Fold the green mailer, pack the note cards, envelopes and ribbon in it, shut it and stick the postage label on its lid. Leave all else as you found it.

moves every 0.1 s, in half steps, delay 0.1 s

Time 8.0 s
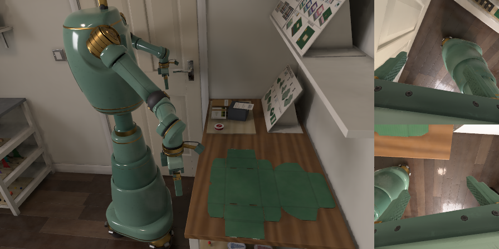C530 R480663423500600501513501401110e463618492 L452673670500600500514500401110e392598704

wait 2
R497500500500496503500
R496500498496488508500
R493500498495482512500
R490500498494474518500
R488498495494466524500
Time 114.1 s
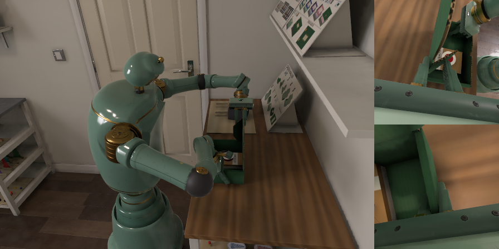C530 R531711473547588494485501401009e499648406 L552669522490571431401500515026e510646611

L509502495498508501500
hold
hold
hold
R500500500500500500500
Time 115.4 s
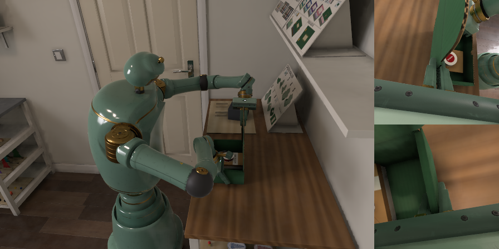C530 R531711473547588494484501401009e499648405 L555668521486571431402500521004e512646608

hold
R497502500
hold
hold
hold
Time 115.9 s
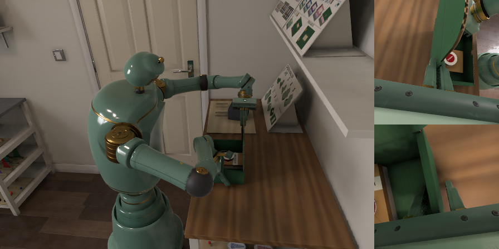C530 R531711473547588494484502401034e499648405 L555669521486571431402500521004e512646608

R499500498
R500486497497498497500
R503466497496498495500
R503436497
R500416494499498498500
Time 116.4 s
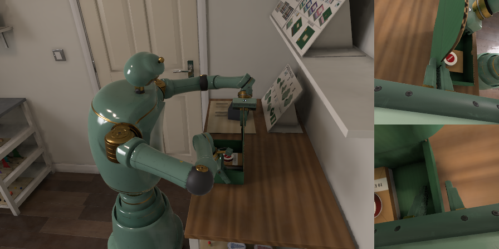C530 R531706473548587493485500401034e499645405 L555669521485571431402500521004e512647608

R491414486503488503500
R482426476505476506496
R479444463508462509500
R483458455511452509487
R493468448514448507500
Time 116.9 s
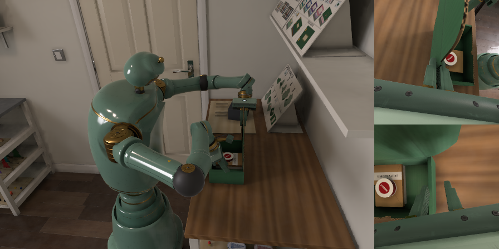C530 R528686466544589508507505400019e492634393 L555669521485571431402500521004e512647607

R503476445512446505490
R508478444512446505500 L497498503500500497500
R510478447514448504492 L494498502499500493500
R522476455515454506500 L491500502499500490500
R537474469516462510500 L490500501499500490500
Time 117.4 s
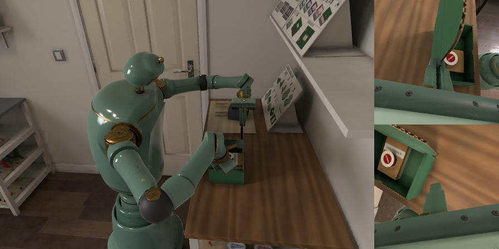C530 R530679451528588538553518417000e470638375 L554669521488571431402503520004e511647609

R559470489520476514500 L491500502499502493500
R575468508521488519500 L494500502499502496500
R566472513517496517500 L496500501
R546480511510498512500 L497498500502500499500
R519490505504500505500
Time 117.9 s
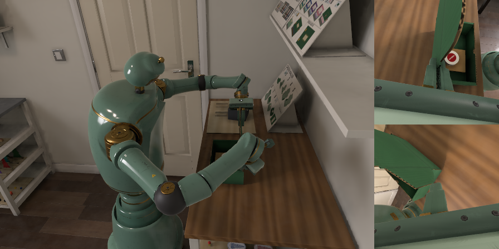C530 R546672450508582556561540432000e479639381 L553669521491571430403508521004e510647611

hold
hold
R500500500
hold
R498498501
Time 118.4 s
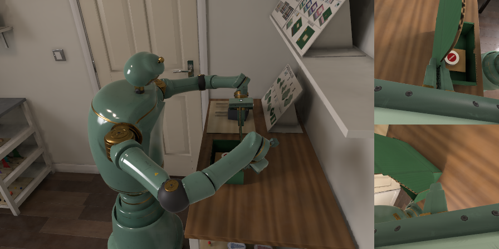C530 R548671451508582557561542432000e482638383 L552669521491571430403508521004e510647611

hold
L497498500
L496498501
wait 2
R500500503
R503500519
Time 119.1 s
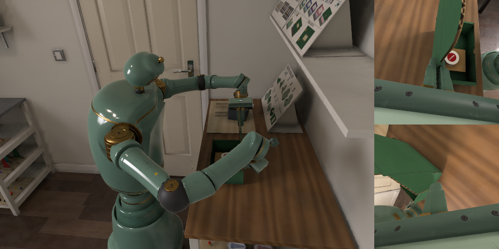C530 R548671451508582557561541432000e482638384 L552669521491571430403509521004e509647611

R501500536
R495500544
R484500543500498500500
R466502528
R453504516
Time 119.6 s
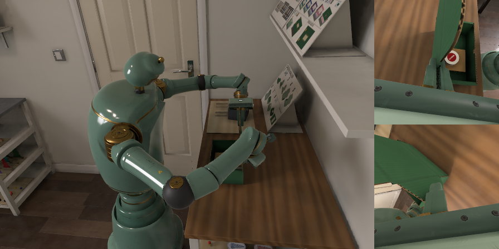C530 R547672460507582557561542433000e485638386 L552669521491571430403508521004e509647611

R450504518
R454502529
R463502539
R471502546
R482500544
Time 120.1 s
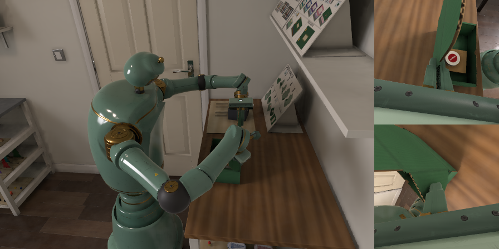C530 R535673466507582557561541432000e482639383 L552669522490571431403508522004e510647611

R488500536 L499498498499496498500
R490504522502500499500 L494500500498496491500
R486508512500500494500 L487502500496496483500
R482512507499500490500 L477504501495496473500
R477518507498498486500 L470506502494496465500
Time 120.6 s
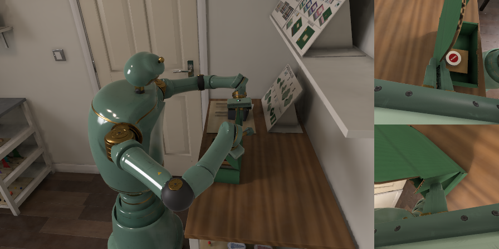C530 R532674474509582557562540432000e484639385 L551669522494571430404515523004e508648613

R474524506497498484500 L466510503495496463500
R474528506497500484500 L467514504495498463500
R477528507500500487500 L469516503495500463500
R480530504499500490500 L469518503495500463500
R481532503 L470518502495500463500
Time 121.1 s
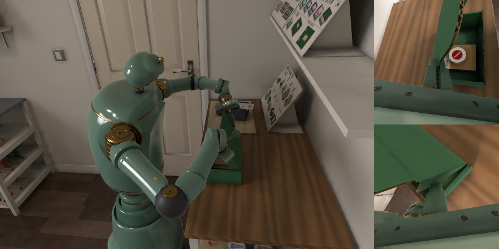C530 R525680475520581555567530432000e479643382 L542672523519565426414547519004e495651624

R481534503500500497500 L471520503495500463500
R486534502 L473522502495500463500
R488530502 L476524502494500465500
R493524501 L481520503497502474500
R496514498 L486514502499502483500
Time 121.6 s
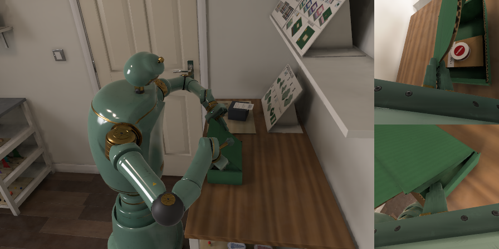C530 R521689475522580555567528432000e476649381 L535678524541550424436575516004e482653631

R496500485 L492508499499502490500
R495484473
R493458470
R491430474
R490406488
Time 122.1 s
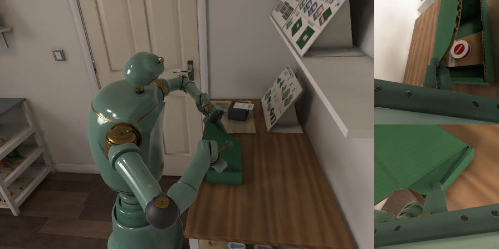C530 R520687471523580555567528432000e472647377 L533680524544546423443581516004e479654632

R491394508497500497500
R490410535491502486500e536434522
R489434559485502473500e556438539
R491456576482504463500
R492472590482506463500
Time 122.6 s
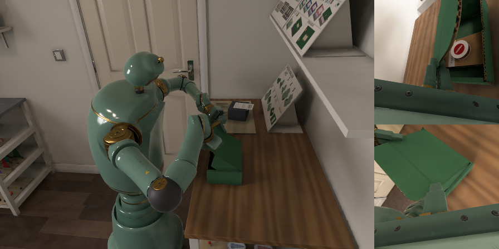C530 R517663476532581550569516429000e478631380 L533680524544546423443581516004e480654632

R498482601487504472500
R505492605493502485500
R509498610498500494500
R511502609
R506510597
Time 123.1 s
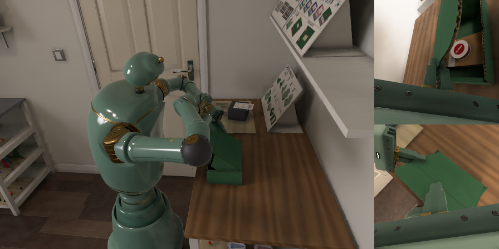C530 R517659504550577540568493427000e500618410 L533680524544546423443581516004e480654632

R498516578
R485528547
R476538521
R474546506
R479550502
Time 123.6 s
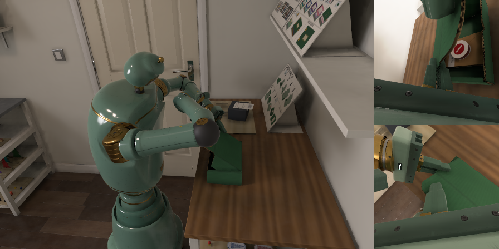C530 R515666521551577540568493427000e507618430 L533680524544546423443581516004e480654632

R487554500e508542509
R499558498500500500500e508552501
R515556496499500496500
R526550494497500490500
R538540492494500484500
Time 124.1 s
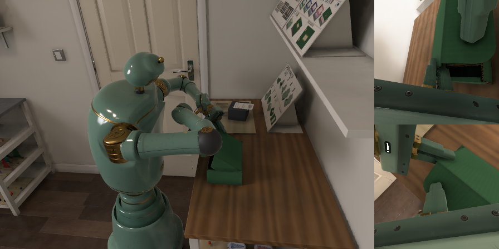C530 R515679522553574541568492427000e509628431 L533681524544546423444581517004e479654632

R545530491495500481500
R542522491496500483500
R535516492497502487500 L494494500499500498500
R520514493 L492498499498500494500
R510514497497502497500 L490504501497500490500
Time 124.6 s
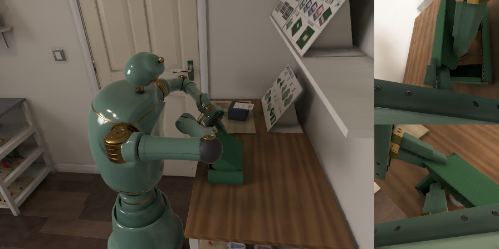C530 R524685520564566539566479428000e509635431 L534681524545546423444581516004e480654632

R505516496 L487510500496502485500
R502518496 L484514500496502483500
R497518497 L483516501497502481500
R496516498 L483516501497504481500
R492514499 L484518503497502481500
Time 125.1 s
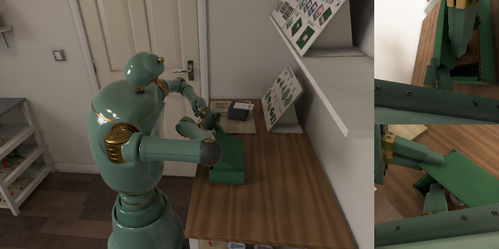C530 R523689520565565539565478428000e509638431 L532683524552536423457589513004e475658633

R489510499501502502500 L487520500499502483500
R482500500501500507500 L490520501500502484500
R473488499502500514500 L493516501500500487500
R466476494502502524500 L494512502
R464464486500504528500
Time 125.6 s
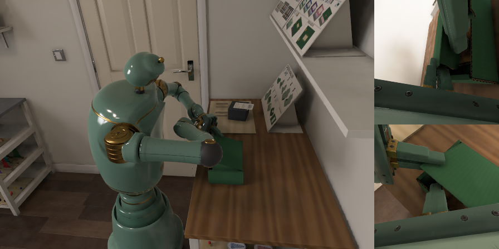C530 R518691520560570539567482428000e509640432 L530687524556526421472595511004e468665632

R473454471498504523500 L496504501502502499500
R486450459497504518500
R510466455491504521500
R531486459483506527500
R541502465480510535500
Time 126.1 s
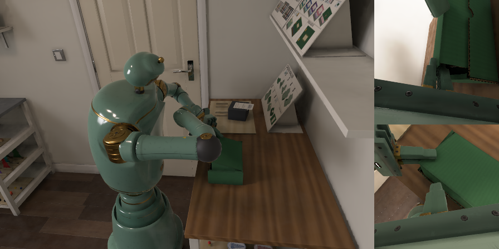C530 R514681512546582535566495425000e507628423 L529688524556526421473595512004e467666632

R541510471478510536500
R527514480483508527500
R512516490492504515500
R503512495497502505500
hold
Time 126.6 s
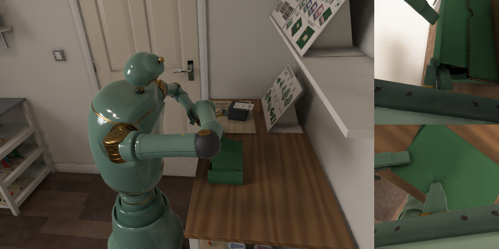C530 R522684506524595519562500421000e506625423 L529688524556526421473595512004e467666632

hold
L500500500500500500518
hold
hold
hold
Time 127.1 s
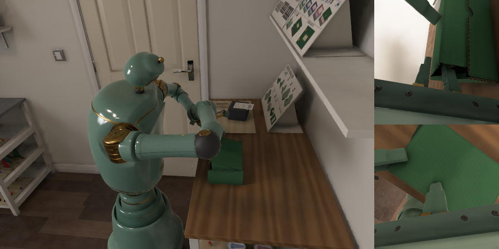C530 R523684506524596518561500421000e506625423 L529688525556526421473595512022e467666632

hold
hold
L498498501
L501498510
L503496519
L506496532500498503500
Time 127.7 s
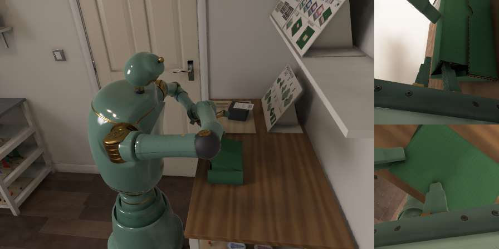C530 R523684505524595518561500421000e506625423 L529688526556526421473595512022e467665633

L512492542502498506503
L523486543509496514500
L535480538514492522508
R498504501 L537478532515488527500
R497510500 L532478525516488528500
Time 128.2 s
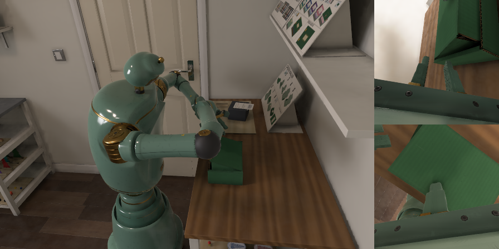C530 R523684505524595518561500421000e506625423 L536684537556538426460590516030e469648637

R496514501 L528480521516490528500
R496518501 L526480525519490531509
R493526501 L525482539523486540500
R493530501 L517482551527482548511
R493530501 L508484559527480551500
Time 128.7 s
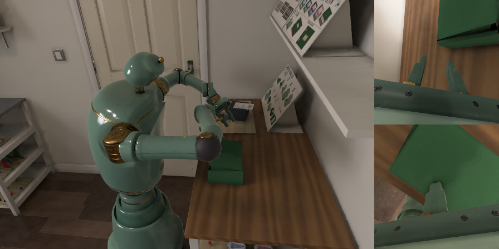C530 R521690506524595518561500421000e507628424 L544679546547567443431569524050e475645636

R496524501 L503488563530480551510
R497520500 L503490566530480551500
R497516500 L504488567530480551510
R497512500 L503488568530480548500
R497508500 L502490574527482545504
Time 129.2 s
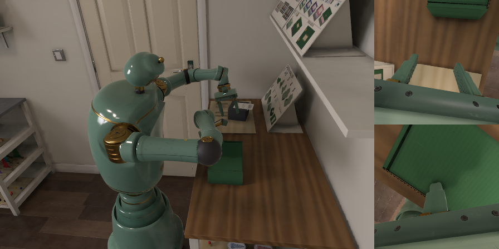C530 R521695506524595518561500421000e507632424 L545675564516594471405522521070e487644630

L500494584524484538500
R499502498 L496496595519488529500
R497492497 L492498606514492522500
R497476490 L490500613511494519500
R495456478 L489500614511496517500
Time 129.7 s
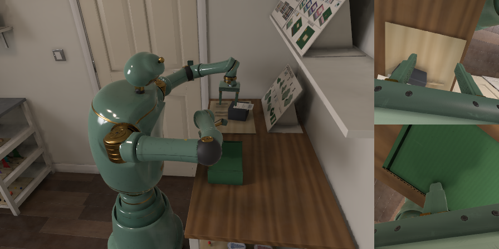C530 R520694505524596518561500421000e507632424 L544673589489599487401491513074e490639629

R492450460498500501514 L490500613511496517500
R489454434498500501510 L490500613511494517500e484478509
R482462410500500500504 L489500614511494517500e490474506
R478468396 L487498612513496515500e497474503
R478470387498500501518 L489500611513496515500e506478498
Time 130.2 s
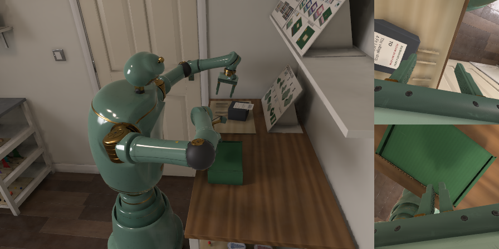C530 R517683488524595518562500421010e501624409 L541673620474597494404475508074e485634632

R477472386 L489498608510496515500e510478494
R476472387498500501526 L490498597510496512500e518484490
R477472389 L492500572511496509500e518486490
R479476400498500501515 L493502545508498506500
R485484426
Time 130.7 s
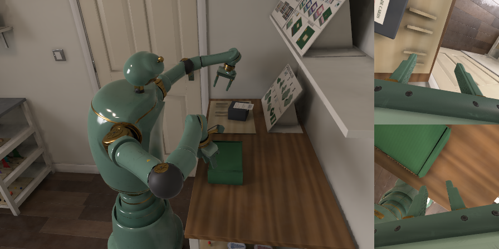C530 R511675458524595518562500421040e478623381 L539672644464593500407464504074e488628630

R493490454 L500502506
R498494479
hold
hold
R497500500
hold
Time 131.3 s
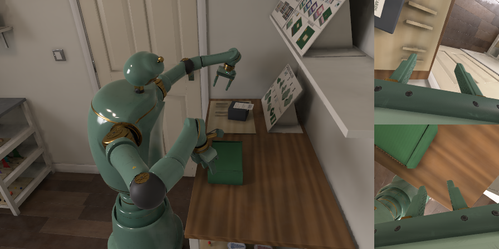C530 R510673449523596518562500421040e466624374 L539673645463593501407463504074e489628630

B500501497
B499505486
B498512470
B498518455
B498522444
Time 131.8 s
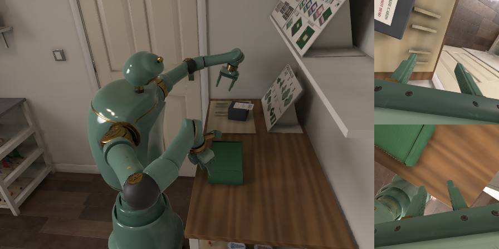C530 R507673447524596516558500418040e460624375 L545673642463593503407463508074e494628629

B497524438
B497524438
B498522445
B498517457
B499511473
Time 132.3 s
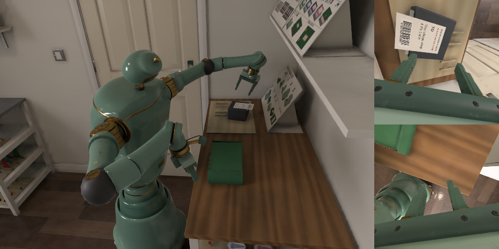C530 R493673442527596511539499408040e431624380 L573673623465593511411463528074e521628621

hold
hold
hold
hold
L502518496501500504500
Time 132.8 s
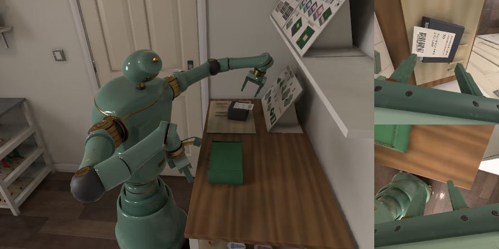C530 R490673441527596509534500406040e425624383 L579673618465593513413463532074e526628619

L508538491502500509500
L511554485505498512500e527506464
L510562487505498512500
L500560494503500510500
L487558500502500509500
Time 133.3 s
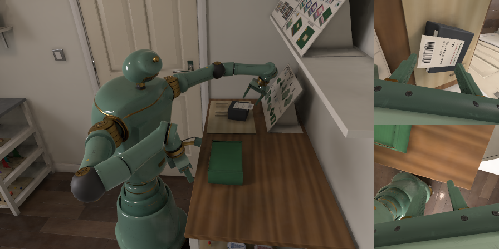C530 R490673441527596509534500406040e426624383 L581686615457589515416454530074e532631612

L478548505502500506500
L474532509
L481508505500500500500
L491486505
L497476503
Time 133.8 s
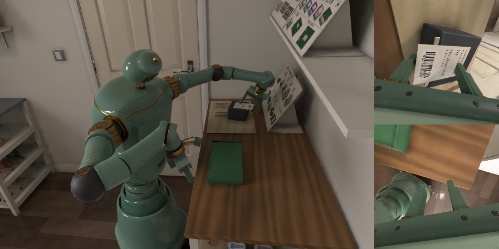C530 R490673441527596509534499406040e426624383 L576694617453587517418450529074e531635614

L498472501
L500476500
L500482500501500502485
L505492496
L509500495500500500478
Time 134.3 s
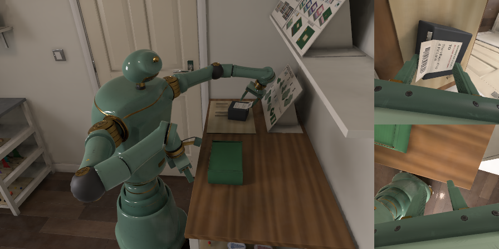C530 R490673441527596509534500406040e426624383 L576688617453587517418450529059e530633614

L512504495
L512504495500500500485
L512506495
L510506497
L506502498
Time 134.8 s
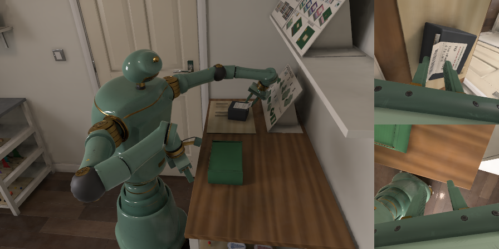C530 R490673441527596509534500406040e426624383 L579690616453586517418450529028e533634610

hold
hold
L500498500500500500472
hold
hold
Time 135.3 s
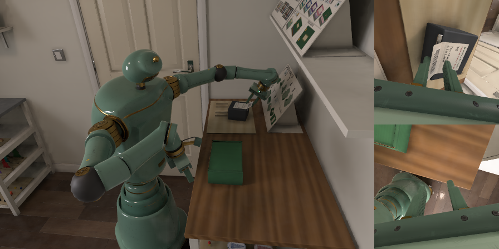C530 R490673441527596509534500406040e426624383 L580690615453586517418450529010e534634608

hold
L504504499499500498500
hold
L503500500
L500490500498500494500
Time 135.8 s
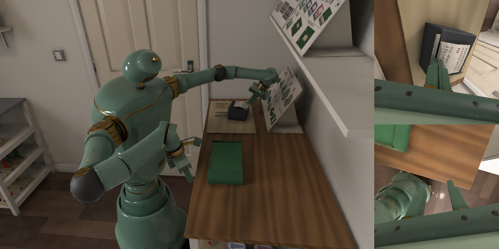C530 R490673441527596510534500406040e426624383 L579689616452586517419449529000e534634608

L498474501497500490500
L494456502495500488500
L491442505495500488500
L488432505494500484500
Re499500498 L487434506494500484500e466466537
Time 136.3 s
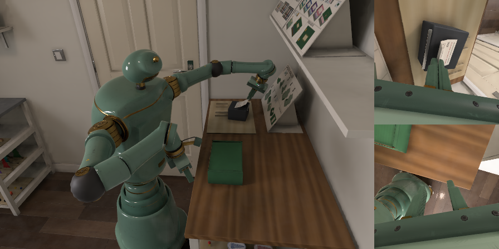C530 R490673441527596509534500406040e426624383 L579679616461591514414458531000e529630615

Re499500498 L488446505495500488500e474468525
L491466502498500494500
L497486503
hold
hold
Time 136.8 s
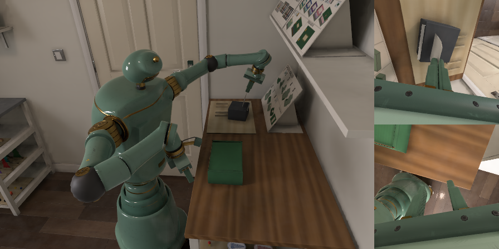C530 R490673441527596509534500406040e426624383 L577669617468594512412466532000e523624622

hold
L499500498
L497500497
L489496481
L480492457
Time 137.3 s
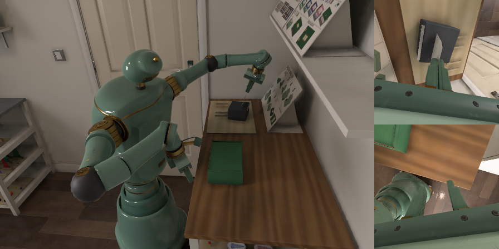C530 R490673441527596509534500406040e426624383 L576669616468594512412466531000e523624621

L468488431
L458486410e490470501
L453488401500498500500e491450495
L451490398498496501500e495450488
L450494393498494501500e503452479
